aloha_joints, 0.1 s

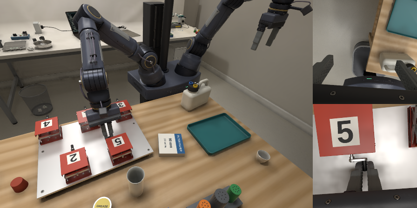R joints -86 -33 -113 93 -47 53 -12, 388 -558 62, 27 -2 -96, -11 -99 -1, 8. L joints -27 29 -1 54 -18 105 23, 488 117 349, 0 0 -100, 0 -100 0, 110. Torso joints 439. Base. Camera 811 -662 556, -63 47 -62, 56 83 6
[-0.465, 0.511, -0.014, 0.945, -0.318, 1.831, 0.393, 1.00, -1.497, -0.577, -1.978, 1.623, -0.825, 0.918, -0.204, 0.07, 0.439, 0.000, 0.000, 0.000]

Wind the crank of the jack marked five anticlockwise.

[-0.465, 0.508, -0.014, 0.948, -0.318, 1.830, 0.392, 1.00, -1.480, -0.536, -1.949, 1.640, -0.803, 0.927, -0.189, 0.06, 0.439, 0.000, 0.000, -0.001]
